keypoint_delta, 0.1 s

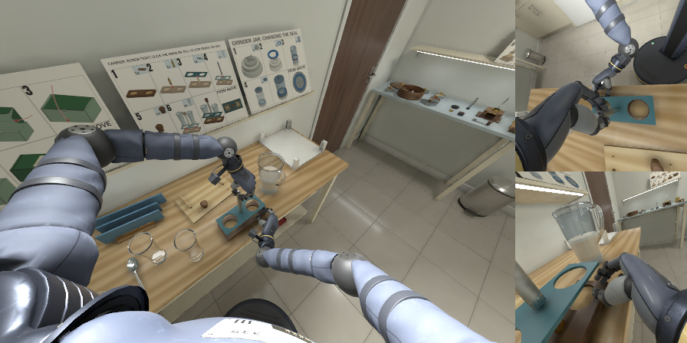R 19 745 409, -42 50 76, 76 -26 59, 14, tips 16 32 125, 23 61 126, 6 61 126, -10 40 66, -21 39 60. L -72 564 388, -32 94 11, -89 -34 30, 12, tips 16 -32 124, 24 -57 125, 6 -61 126, -10 -42 56, -22 -42 51. Base. Head 11 48. Camera 777, 0 74 67, 100 0 0

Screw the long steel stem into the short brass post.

R502509500496505494503504500t489494500i500500500m499498499r500500500l500500500 L498501496517504515493496516t500498499i500500500m500501500r500500500l501500501 B500500500
